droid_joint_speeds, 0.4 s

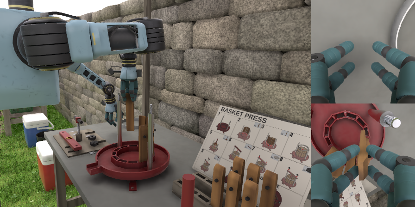R joints 97 -3 -96 75 -83 85 -149, 444 99 290, 3 1 -100, 69 73 2, 8, tips 19 -12 131, 19 12 131, -19 12 131, -19 -11 131. L joints 81 54 -122 61 -81 39 24, 553 472 64, 25 7 -97, 93 25 26, 26, tips 19 21 131, 19 -21 131, -19 -21 131, -19 21 131. Torso joints 731. Base. Camera -33 -768 493, 56 80 -22, 82 -57 3

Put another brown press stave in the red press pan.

[-0.14, -0.05, -0.09, -0.11, -0.09, -0.13, -0.33, 1.00, 0.000, 0.000, 0.000, 0.000, 0.000, 0.000, 0.000, 0.000, 0.000, 0.000, 0.000, 0.000, 0.00, 0.00, 0.00, 0.01, 0.00, 0.00, 0.00, 0.77, 0.000, 0.000, 0.000, 0.000, 0.000, 0.000, 0.000, 0.000, 0.000, 0.000, 0.000, 0.000, 0.000, 0.000, 0.000, 0.000]
